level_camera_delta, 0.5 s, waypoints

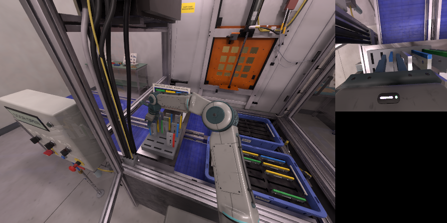R -120 514 567, -26 96 8, 33 1 94, 27. Base. Head 16 35. Camera 1615, 0 58 81, 100 0 0

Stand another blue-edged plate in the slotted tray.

R500493501500500500473 B500500500 E500500
